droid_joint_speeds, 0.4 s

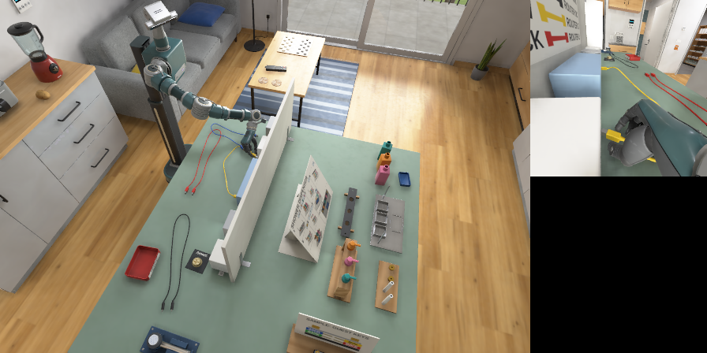R joints 78 20 -109 58 -130 99 -8, 665 -261 867, 43 -34 -84, -44 -89 14, 11, tips 16 28 124, 15 66 126, 6 43 74, -10 40 66, -21 39 60. Torso joints 722. Base. Camera 1109 -1419 2289, -18 57 -80, 96 30 -1

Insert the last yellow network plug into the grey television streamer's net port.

[0.00, -0.01, 0.00, -0.02, 0.01, 0.01, -0.03, 0.97, -0.001, 0.015, 0.000, 0.001, -0.020, 0.000, 0.000, 0.000, 0.000, 0.000, 0.000, 0.000, 0.000, 0.000, 0.000, 0.000, 0.000, 0.000, 0.000]
